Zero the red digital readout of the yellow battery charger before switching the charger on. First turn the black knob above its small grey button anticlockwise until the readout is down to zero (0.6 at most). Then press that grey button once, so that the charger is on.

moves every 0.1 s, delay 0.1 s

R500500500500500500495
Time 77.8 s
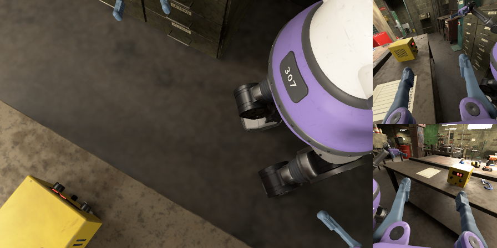C573 R477679368505512401402521498100e537719441 L559686247419518556556496583100e651723261

R498502495499501498500
R496506487499502495490
R493511478498503492500
R491515470496505489494
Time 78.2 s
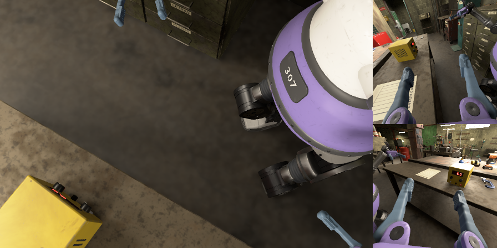C573 R475681364503510401403526499089e537720440 L559686247419518556556496583100e651723261

R489518465495506487500
R489519461494507486495
R488519460493507486500
R488519460493507486495e509512468
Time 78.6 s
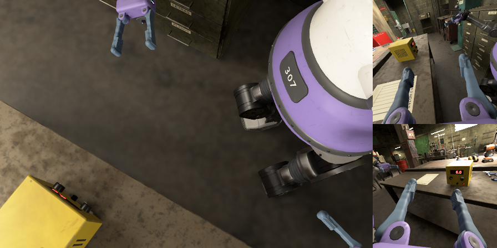C573 R470690346494500400412547505078e539726427 L559686247419518556556496583100e651723261

R488519461494507486500e510511467
R489519460493507486494
R489519461493508486500
R489519461493508485495
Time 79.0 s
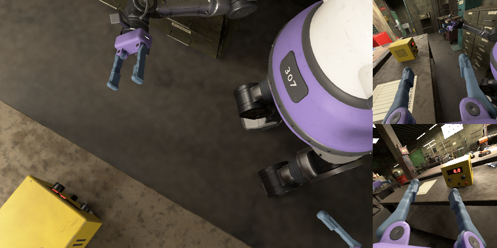C573 R465697331485493401423563507067e542729416 L559686247419518556556496583100e652723261

R489519461494507485500
R489519461494507485494
R489518462494507485500
R490518462494507485500
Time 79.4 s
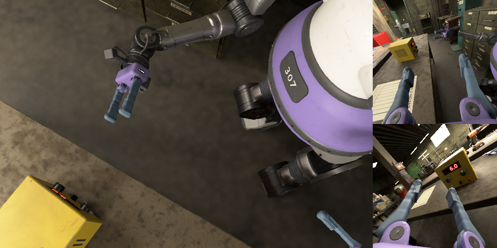C573 R460705314473488405440580507056e545731402 L559686247419518556556496583100e652723261

R493513472496505489500e500498484
R496506488e494499504
Re491499515
R497504493499502497495e491497510
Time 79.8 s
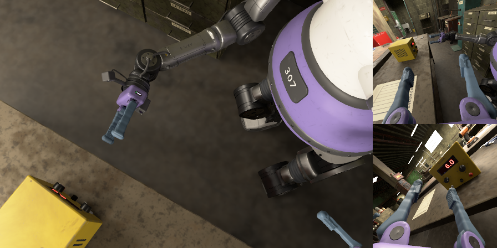C573 R457710304466487407451587506056e545730395 L559686247419518556556496583100e651723261

R494511477497505490500e495495491
R493512474497505489500e494495487
R497505486e487495505
Re481494521
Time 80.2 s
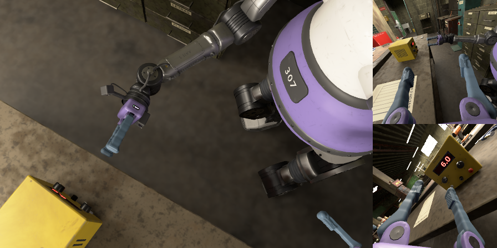C573 R455713296459488409461592505051e542728395 L559687246419518556556496583100e651723261

Re480492523
Re482491520
R500501500e484491517
Re485491514
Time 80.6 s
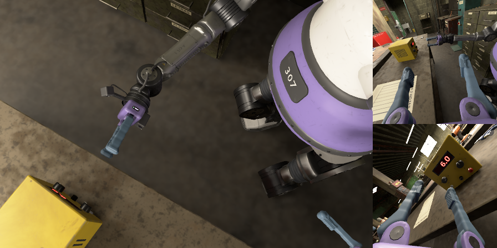C573 R455713296459488410461592505051e534725403 L559686247419518556556496583100e652723261

Re487492511
Re489492510
Re490492508
Re491493507
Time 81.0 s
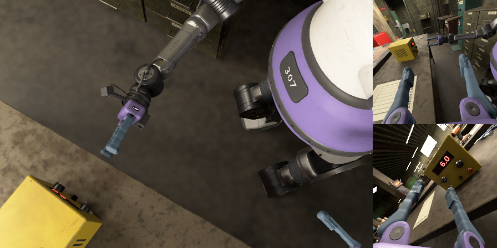C573 R455713296459488410461592505051e527720409 L559686247419518556556496583100e652723261

Re491494506
R500500500e492494506
R497503492499501496494e496496494
R493510478497504490500e503501473
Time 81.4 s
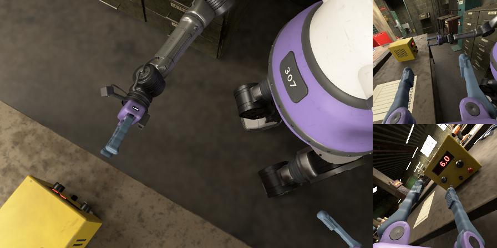C573 R455714295458488410463593505051e524718410 L559686247419518556556496583100e652723261

R490514466496506486500
R489514464497507484500
R489512468498507485500
R490510472498507486500
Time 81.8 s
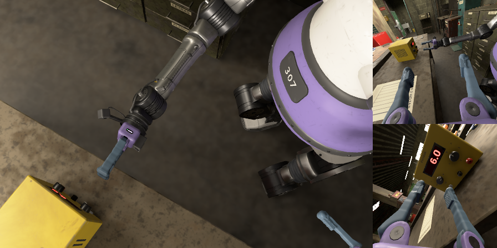C573 R450720280448494415485599502045e526718392 L559686247419518556556496583100e651723261

R492509477499505488500
R493506483499504492500
R494503490500503495500
hold
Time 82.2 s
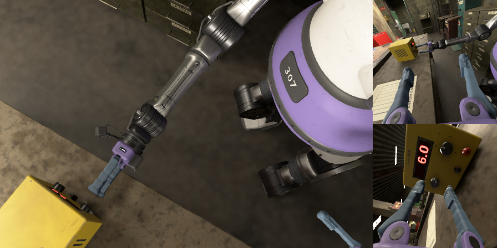C573 R447722272443500418498600501045e528714380 L559686247419518556556496583100e652723261

hold
hold
hold
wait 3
R497500495497500495500
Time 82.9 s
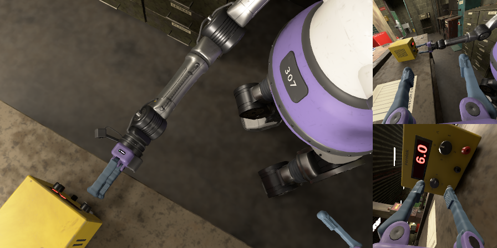C573 R447722272443500418498600501045e528714380 L559686247419518556556496583100e652723261

R494500490493500491500e495489488
R492499487492500489500
R491500487492500488500
R492499488494500491500
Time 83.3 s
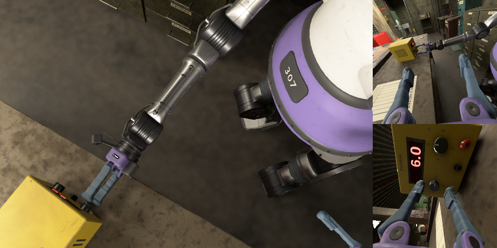C573 R443722267443500418514598490045e525708374 L559686247419518556556496583100e652723261

R494500491497500495500
R497500494
R498500497
hold
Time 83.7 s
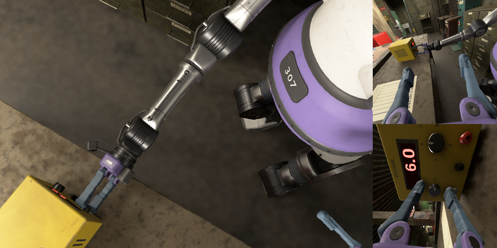C573 R442722265443500418518597487045e524704370 L559686247419518556556496583100e652723261

hold
R500501500500501500475
hold
R500500500
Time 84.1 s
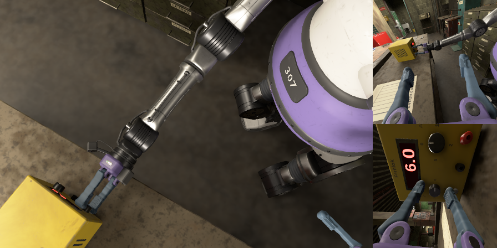C573 R441722264442500418518597487043e524703369 L559686247419518556556496583100e652723261

hold
R500500500502500502500
R500500500509500512500
R500500500516500524495
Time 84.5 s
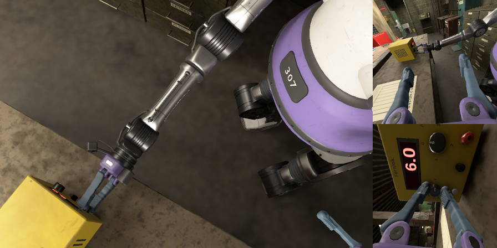C573 R441722264442500418515598490024e524704369 L559686247419518556556496583100e651723261

R500500500522499532500
R500500500525500536500
R500501500526500538500
R500501500527500539500
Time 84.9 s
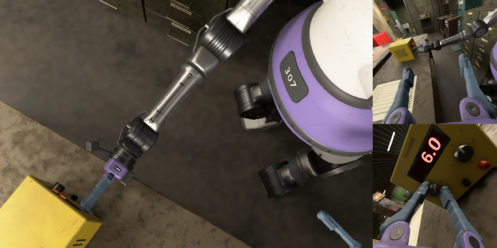C573 R441722264442500418467591524024e525704368 L559686247419518556556496583100e652723261

R500501500527500538500
R499501500526500537500
R499501500523500534500
R499501500519500527500
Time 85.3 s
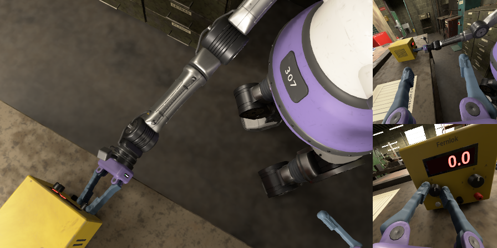C573 R442722264442500418426543552024e527705367 L559686247419518556556496583100e652723261

R499501500511500515500
hold
hold
R499501501500500500511
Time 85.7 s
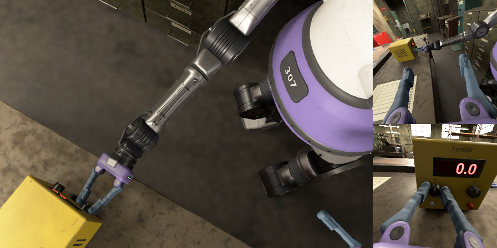C573 R442722264443500418420521556024e528705366 L559686247419518556556496583100e652723261

hold
hold
R500499499
hold
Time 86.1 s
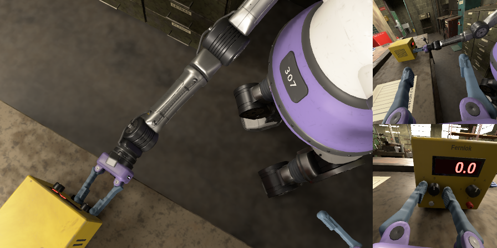C573 R441723265442500418420521556035e527705366 L559686247419518556556496583100e652723261

hold
Re496500504
hold
Re495498504
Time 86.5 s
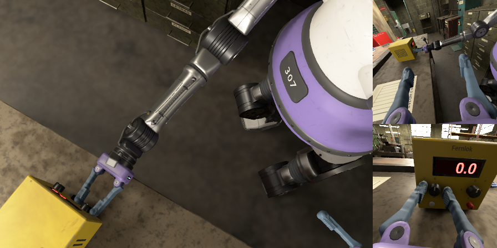C573 R441723264442500418420521556035e526705367 L559686247419518556556496583100e652723261

hold
R500500502e496500505
R503500505e498507511
R506501509501500500500e500514518
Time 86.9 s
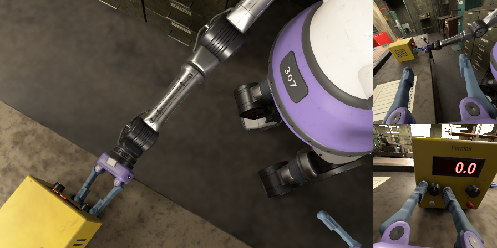C573 R441722265442500418420521556035e525704368 L559686247419518556556496583100e651723261

R508505511506500500500
R509510510511499499465
R508517506514498498500
R505523502516498498500
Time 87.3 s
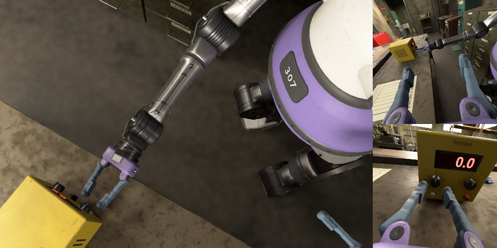C573 R446727269444513419420514558025e522709380 L559686247419518556556496583100e652723261

R500524497517498498500
R497523493517498498500
R495516491514499498500
R493509492510499499500
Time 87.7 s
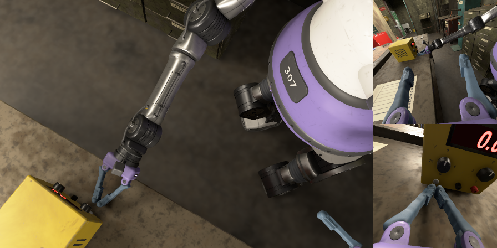C573 R445736267446532422419503558000e516701378 L559686247419518556556496583100e652723261

R494503492506499499500
R495500494
R497499494
R497499495500500500500
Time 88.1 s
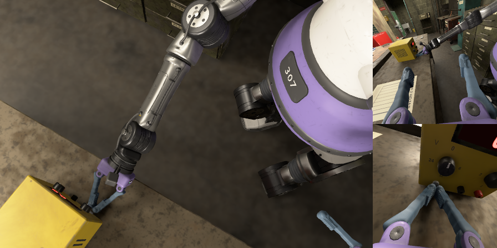C573 R442737264447538424418500558000e514690370 L559686247419518556556496583100e652723261

hold
hold
hold
R505502502499500500500
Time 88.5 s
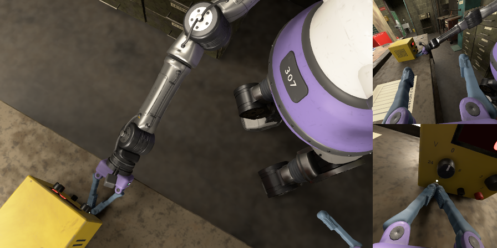C573 R442737263447538424418500558000e515689367 L559686247419518556556496583100e652723261

R509500508498500501540
R511494516497500502540
R513487523496500503540
R517479527494500504540e504533547
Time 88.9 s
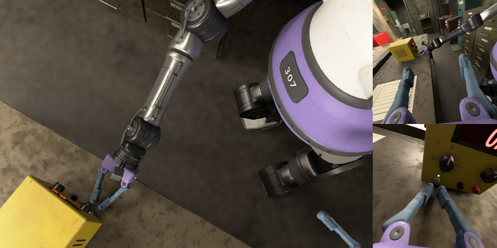C573 R447735270446534423418500558034e513699382 L559686247419518556556496583100e652723261

R518473528493500505540e507530545
R515473525494500505540e506521536
R512476518495500503540
R509481512496500502540
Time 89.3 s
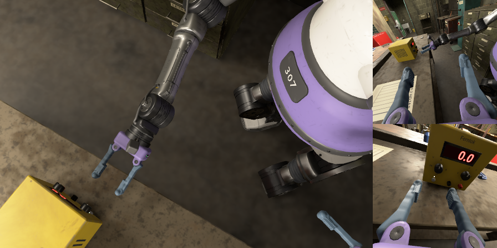C573 R453725280444525421418500558069e515708396 L559686247419518556556496582100e652723261

R506487508497500502520
R503494504
hold
hold
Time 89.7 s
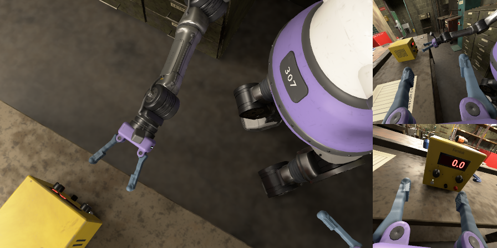C573 R455720283443521420419500558100e516710401 L559686247419518556556496583100e652723261

hold
hold
hold
hold
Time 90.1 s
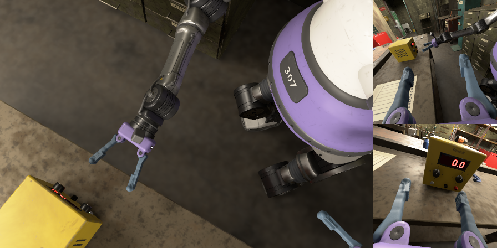C573 R455720282443521420418500558100e516710401 L559686247419518556556496583100e652723261

hold
hold
